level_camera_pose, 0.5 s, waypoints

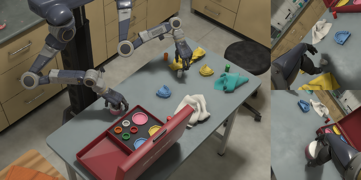R -98 1522 1256, 0 100 0, 98 0 -21, 89, tips 15 -5 124, 24 99 125, 6 100 125, -10 40 66, -22 39 60. L 257 1460 1509, 0 100 0, -47 0 88, 59, tips 15 -10 125, 24 -84 126, 6 -84 125, -10 -40 66, -22 -39 60. Base. Camera 2353, 0 74 67, 100 0 0
R475880564500600500598500479089t500500500i500500500m500500500r500500500l500500500 L564865627500600500453500588059t500500500i500500500m500500500r500500500l500500500 B500500500

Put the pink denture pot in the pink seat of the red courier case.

R475880564500600500598500479047t500515500i499486500m501481500 L564865627500600500453500588060r499500500
